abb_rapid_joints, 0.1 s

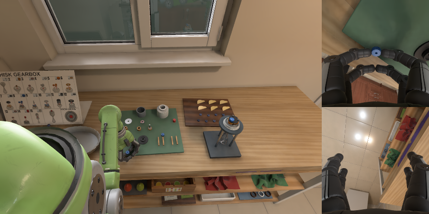R joints 30 1 95 22 108 162 28, 473 -425 185, 0 0 -100, 64 77 0, 126, tips 18 -74 147, 18 74 147, -18 74 147, -18 -74 147. L joints 35 -37 78 65 83 -162 -154, 340 331 13, -7 -25 -97, 97 -26 0, 16, tips 18 17 130, 18 -15 131, -18 -8 130, -18 8 130. Torso joints 697. Base. Head 28 46. Camera 104 37 706, 61 33 -72, 47 -88 0
T_ROB_R: MoveAbsJ [30.2,0.6,95.2,21.7,108.1,161.5,27.7], vmax, fine, tool0;
T_ROB_R: g_MoveTo 126.1;
T_ROB_R: Set_thumb [18.4,-73.8,146.7];
T_ROB_R: Set_index [18.4,73.7,146.7];
T_ROB_R: Set_middle [-18.4,73.7,146.7];
T_ROB_R: Set_ring [-18.4,-73.7,146.7];
T_ROB_L: MoveAbsJ [35.5,-37.1,78.1,65.2,83.0,-161.9,-154.2], vmax, fine, tool0;
T_ROB_L: g_MoveTo 15.9;
T_ROB_L: Set_thumb [18.2,17.1,130.5];
T_ROB_L: Set_index [18.4,-14.8,130.7];
T_ROB_L: Set_middle [-18.4,-7.8,130.4];
T_ROB_L: Set_ring [-18.4,7.9,130.5];
Set_torso [697.3];
Set_base [0.0,0.0,0.0];
Set_head [28.0,45.8];

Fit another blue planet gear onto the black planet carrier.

T_ROB_L: g_MoveTo 12.5;
T_ROB_L: Set_thumb [18.2,14.6,130.0];
T_ROB_L: Set_index [18.4,-12.3,129.7];
T_ROB_L: Set_middle [-18.4,-5.7,130.4];
T_ROB_L: Set_ring [-18.4,5.8,130.4];
